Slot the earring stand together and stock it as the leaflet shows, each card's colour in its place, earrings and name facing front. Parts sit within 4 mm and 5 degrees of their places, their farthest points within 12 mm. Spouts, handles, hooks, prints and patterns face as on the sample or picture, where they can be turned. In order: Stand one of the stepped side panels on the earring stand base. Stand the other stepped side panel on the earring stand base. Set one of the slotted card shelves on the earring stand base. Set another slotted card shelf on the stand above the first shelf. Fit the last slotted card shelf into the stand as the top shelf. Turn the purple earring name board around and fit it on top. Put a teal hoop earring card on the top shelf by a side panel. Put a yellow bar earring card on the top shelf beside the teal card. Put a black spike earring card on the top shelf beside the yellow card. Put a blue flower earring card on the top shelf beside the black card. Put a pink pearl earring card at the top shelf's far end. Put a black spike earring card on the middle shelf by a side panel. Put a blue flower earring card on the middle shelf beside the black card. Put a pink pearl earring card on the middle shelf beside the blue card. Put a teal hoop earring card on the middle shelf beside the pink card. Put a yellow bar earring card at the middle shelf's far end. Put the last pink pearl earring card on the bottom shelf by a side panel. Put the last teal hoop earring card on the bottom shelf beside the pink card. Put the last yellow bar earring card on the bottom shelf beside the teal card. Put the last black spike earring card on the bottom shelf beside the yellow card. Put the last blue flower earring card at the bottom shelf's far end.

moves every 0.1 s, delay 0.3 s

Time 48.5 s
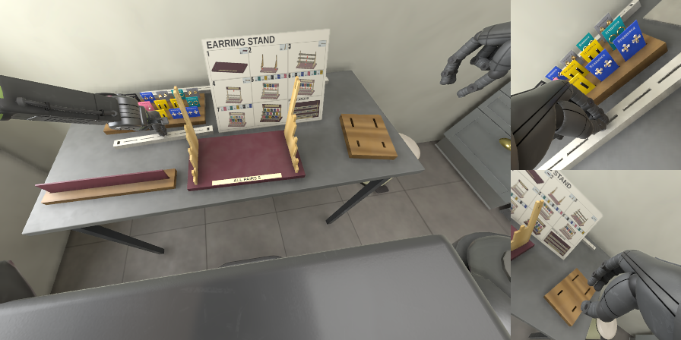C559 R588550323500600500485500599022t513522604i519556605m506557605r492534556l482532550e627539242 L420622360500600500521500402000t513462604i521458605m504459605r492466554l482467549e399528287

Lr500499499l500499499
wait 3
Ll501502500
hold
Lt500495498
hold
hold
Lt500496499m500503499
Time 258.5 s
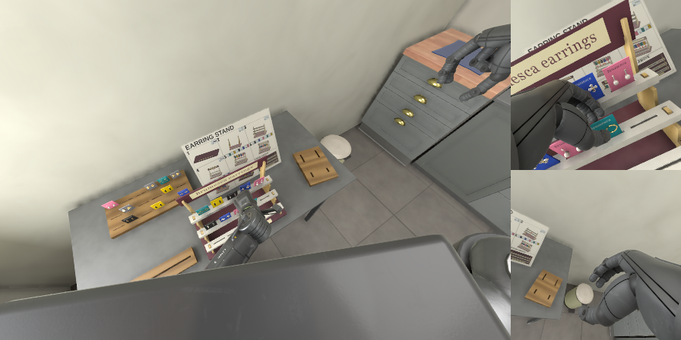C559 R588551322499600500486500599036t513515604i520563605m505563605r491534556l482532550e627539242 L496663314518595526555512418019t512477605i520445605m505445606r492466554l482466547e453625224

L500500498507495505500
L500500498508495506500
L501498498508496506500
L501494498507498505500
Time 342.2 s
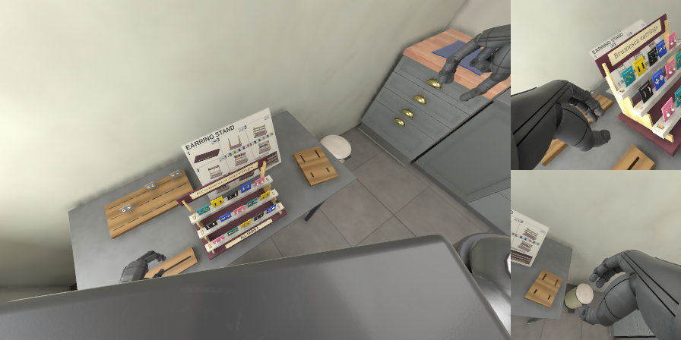C559 R588551322500600500486500599036t513515604i520563605m505563605r491534556l482532550e628539242 L434646259524592532519528406019t512477604i520445605m506445605r491466556l482467550e373562214

hold
hold
hold
hold
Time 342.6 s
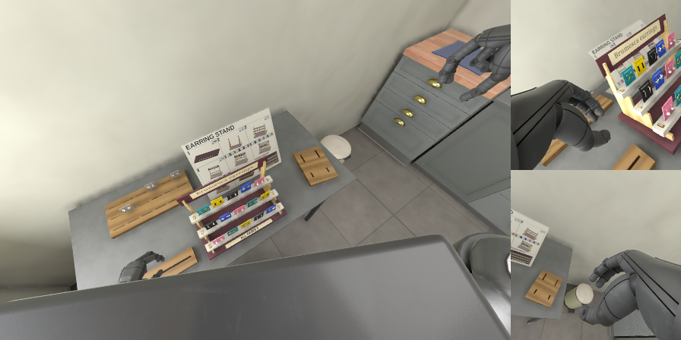C559 R588551322500600500486500599036t513515604i520563605m505563605r491534556l482532550e628539242 L433646259524592532518528406019t512477604i520445605m506445605r491466556l482467550e373561215

hold
hold
hold
hold
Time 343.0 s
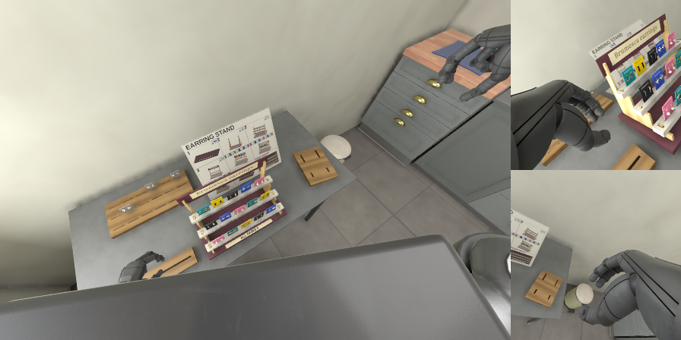C559 R588551322500600500486500599036t513515604i520563605m505563605r491534556l482532550e628539242 L433646259524592532518528406019t512477604i520445605m506445605r491466556l482467550e373561214

done
